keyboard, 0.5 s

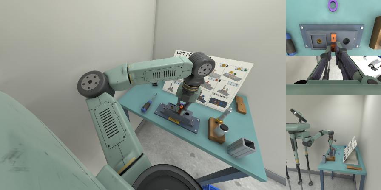R 195 393 312, 0 100 0, 85 0 -53, 11. Base. Camera 486, 0 68 73, 100 0 0

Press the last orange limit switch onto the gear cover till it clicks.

> f5 x11
